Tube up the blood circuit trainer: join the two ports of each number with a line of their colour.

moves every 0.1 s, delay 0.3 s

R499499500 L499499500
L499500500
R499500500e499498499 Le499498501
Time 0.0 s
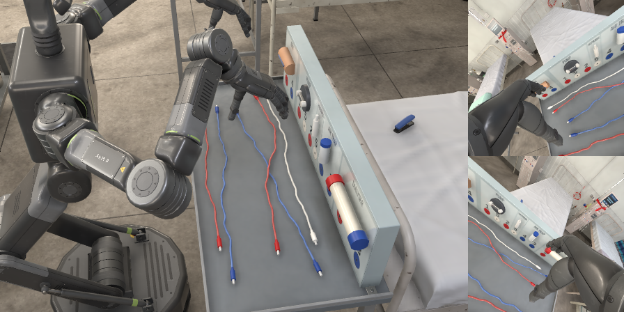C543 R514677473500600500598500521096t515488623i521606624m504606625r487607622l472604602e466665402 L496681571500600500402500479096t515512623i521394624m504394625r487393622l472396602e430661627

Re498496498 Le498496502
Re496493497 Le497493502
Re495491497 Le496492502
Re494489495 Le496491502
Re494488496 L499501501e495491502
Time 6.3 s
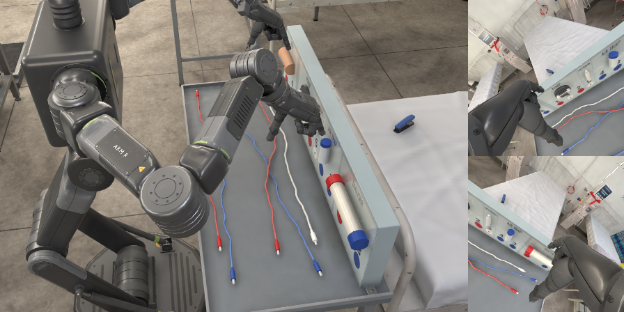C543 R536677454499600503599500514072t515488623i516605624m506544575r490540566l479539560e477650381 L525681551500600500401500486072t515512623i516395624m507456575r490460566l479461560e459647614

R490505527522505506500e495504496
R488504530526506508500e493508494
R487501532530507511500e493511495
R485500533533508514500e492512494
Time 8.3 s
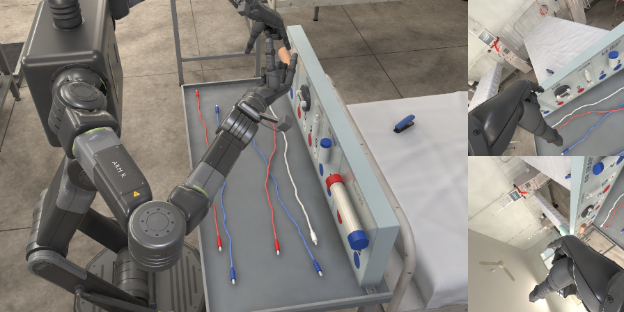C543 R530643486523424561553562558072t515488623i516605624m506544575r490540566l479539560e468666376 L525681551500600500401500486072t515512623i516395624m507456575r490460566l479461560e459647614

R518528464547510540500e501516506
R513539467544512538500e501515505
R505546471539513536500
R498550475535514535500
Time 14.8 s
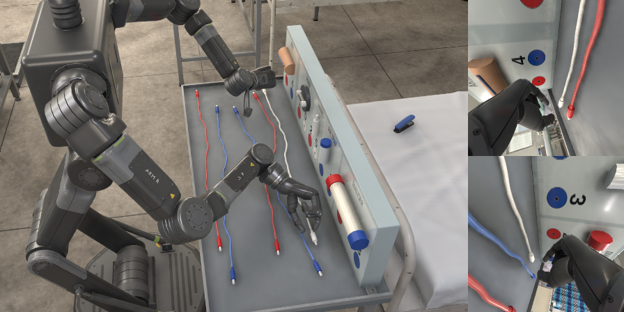C543 R549754448516559421599495515010t515529625i515564625m506544574r490540566l478539560e473711420 L525754611489558581402505483010t515471625i515436625m506456575r490460566l478461559e459677609

R500510500 L500510499
R499506499 L499506499
R499502499
hold
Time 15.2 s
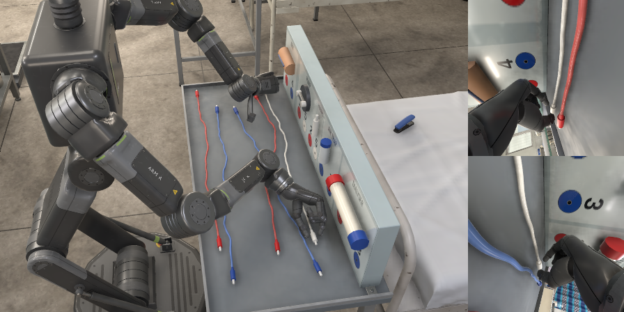C543 R553761449515558420599495514010t515529625i515564625m506544574r490540566l478539560e474712424 L528760612489558580402505483010t515471625i515436625m506456575r490460566l478461559e460681605

hold
Rt501504500i500498500 Lt501496499i500502500
Rt501506500i500495500 Lt501493500i500504501
Lt501494500i500504500
Rt502506500i501495500 Lt501495500i500505500
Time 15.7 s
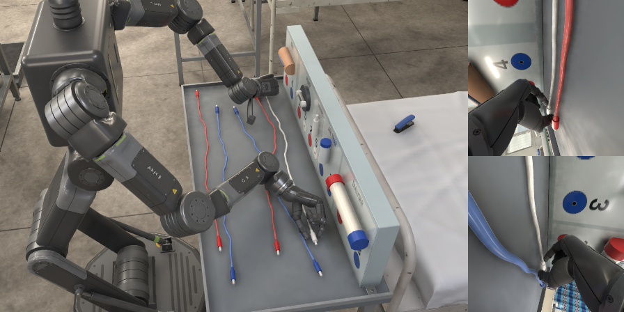C543 R553762449515559420599495514010t514529624i515564625m506544574r490540566l478539560e473712425 L528762612489558580401505484010t514471625i515436625m506456575r490460566l478461559e461682605

Rt502505500i501495500 Lt501495500i501507500
Rt502501500i500499500 Lt501499500i500502500
Rt502506498i501494498m500500499r500500499l500500499 Lt501494498i501506498m500500499r500500499
Rt503511496i502489496m500500497r500500497l501500497 L499499499500499500500t502489496i502510496m500500497r500500497l501500497
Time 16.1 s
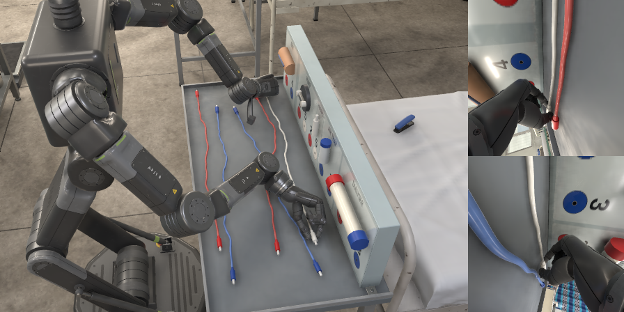C543 R553763449515559420599495514003t513534625i516560626m506544574r490540566l478539560e473712425 L528762612489558580401505483002t514466625i515440626m506457575r490460566l478461559e461682605

Rt502511496i501490496 Lt501493497i501506497
Rt502511496i501489496m500500497r500500497l501501497 L499499499t501494498m500500497r500500497
Rt502509497i501491497m500500497r500500497l501501497 Lm500500497r500500497l500500498
R497497500t502505498i501495498m500500497 L498496499500501500500m500500497r500500497l500500498
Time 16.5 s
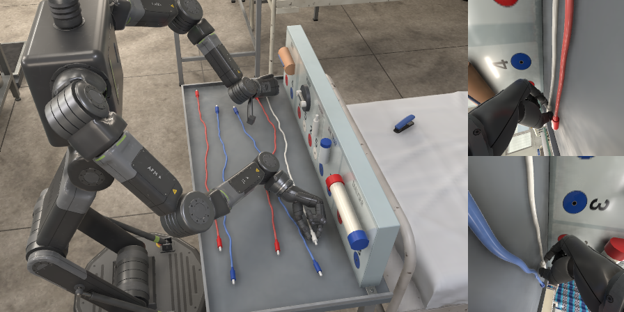C543 R553762449515559420599495514001t514535624i516559626m506544573r490540565l478539559e473712425 L528762612489558580402505483001t514465624i516441626m506456574r490460565l479461559e461682605

R494493500500499500500m500500497r500500497l500500498 L495492498
R488486500500498500500m500500497r500501498l500500498 L489486496500502500500m500500497r500499498l500499498
R481480499500498500500t501506499m500500497l500501498 L482480494500503500500e491486516
R469476498500497500500 L470475493500503500500e486482521
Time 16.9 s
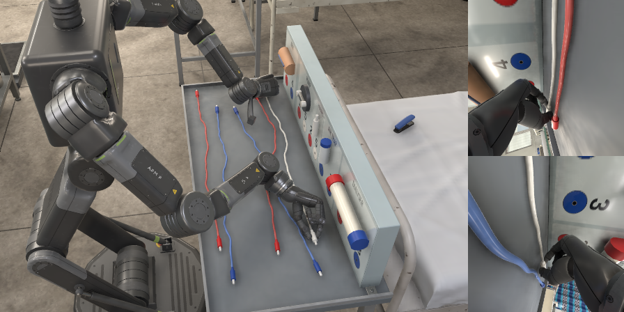C543 R552762449515559420599495514001t514535624i516558625m506544569r490540561l479540555e473712425 L528762612489559580402505483001t514465624i516441625m506456570r490460561l479461555e460682605

R459473496500497500500t501507498i501494498m500500498r499501499 L461473492500503500500m500500498r499499499l500499499e481482524
R450473495500497500500t501509498i501492498l500501499e484498469 L452473491500503500500t501492498i501507498r499499498e476484525
R446472495500497500500t500510497i501491497m500501498r500501498e484498471 L448472490500503500500t501491498i501508498m500500497l500499498e474486524
R442474494500497500500t501511497i502489497m500501498r500501498e481498473 L444474489500503500500t501490497i501510497m500499498r500499498e472488522
